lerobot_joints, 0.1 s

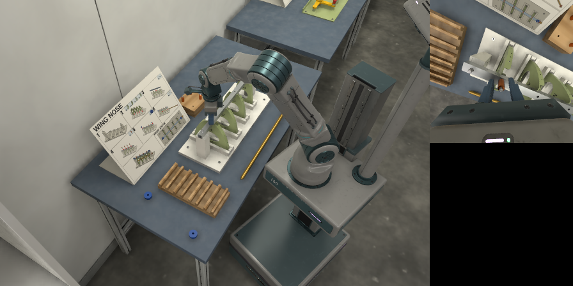R joints 31 29 -51 117 30 48 -57, 194 -412 187, 0 0 -100, -67 -75 0, 32. Torso joints 530. Base. Camera 829 341 1255, -41 -47 -78, -75 66 0
{"j1.pos": 30.9, "j2.pos": 29.0, "j3.pos": -50.8, "j4.pos": 117.0, "j5.pos": 30.3, "j6.pos": 47.7, "j7.pos": -57.4, "grip.pos": 29, "t1.pos": 530.3, "forward.pos": 0.0, "left.pos": 0.0, "turn_left.pos": 0.0}

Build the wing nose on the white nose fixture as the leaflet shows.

{"j1.pos": 30.4, "j2.pos": 28.5, "j3.pos": -51.3, "j4.pos": 116.8, "j5.pos": 29.6, "j6.pos": 48.4, "j7.pos": -56.9, "grip.pos": 29, "t1.pos": 530.5, "forward.pos": 0.0, "left.pos": 0.0, "turn_left.pos": 0.0}
